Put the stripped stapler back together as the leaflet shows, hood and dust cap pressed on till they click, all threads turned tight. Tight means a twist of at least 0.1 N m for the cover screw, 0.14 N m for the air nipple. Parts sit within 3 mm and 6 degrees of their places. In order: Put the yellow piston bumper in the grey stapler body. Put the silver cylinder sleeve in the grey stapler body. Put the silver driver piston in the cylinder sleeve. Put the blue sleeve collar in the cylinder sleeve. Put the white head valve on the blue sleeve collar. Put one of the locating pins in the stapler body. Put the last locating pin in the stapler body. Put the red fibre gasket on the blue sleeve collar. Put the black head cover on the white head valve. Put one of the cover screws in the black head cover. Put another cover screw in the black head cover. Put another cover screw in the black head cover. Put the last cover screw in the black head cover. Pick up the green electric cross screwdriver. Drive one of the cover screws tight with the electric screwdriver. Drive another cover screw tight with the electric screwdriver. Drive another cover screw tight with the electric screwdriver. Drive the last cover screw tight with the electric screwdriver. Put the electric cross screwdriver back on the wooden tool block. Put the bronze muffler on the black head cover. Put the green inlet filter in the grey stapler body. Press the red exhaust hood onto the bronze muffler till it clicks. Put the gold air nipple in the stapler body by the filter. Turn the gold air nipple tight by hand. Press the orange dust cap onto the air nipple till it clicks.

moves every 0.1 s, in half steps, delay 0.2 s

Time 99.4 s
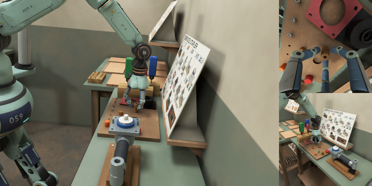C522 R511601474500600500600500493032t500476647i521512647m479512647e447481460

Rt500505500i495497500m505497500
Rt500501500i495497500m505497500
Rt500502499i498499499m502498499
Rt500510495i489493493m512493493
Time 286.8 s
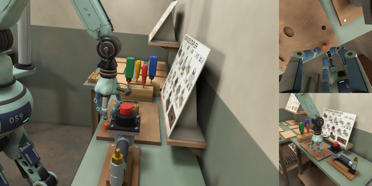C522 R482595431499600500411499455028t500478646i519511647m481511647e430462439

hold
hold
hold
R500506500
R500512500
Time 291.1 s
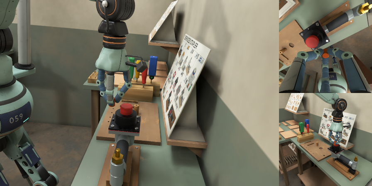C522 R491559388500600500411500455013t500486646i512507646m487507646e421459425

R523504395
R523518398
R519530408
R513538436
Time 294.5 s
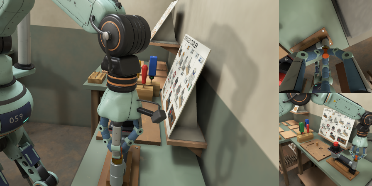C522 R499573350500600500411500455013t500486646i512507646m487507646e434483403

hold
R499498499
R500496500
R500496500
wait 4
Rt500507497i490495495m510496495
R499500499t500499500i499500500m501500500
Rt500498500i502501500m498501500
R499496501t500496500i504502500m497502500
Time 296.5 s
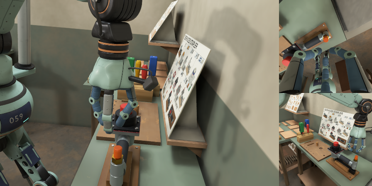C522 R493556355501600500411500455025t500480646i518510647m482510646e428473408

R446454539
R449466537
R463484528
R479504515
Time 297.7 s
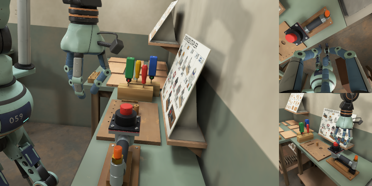C522 R477544367500600500411500455025t500479646i518510647m482510646e413455420

hold
hold
hold
hold
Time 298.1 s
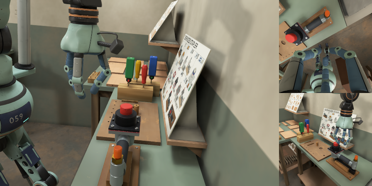C522 R477544367500600500411500455025t500479646i518510647m482510646e413455420

done
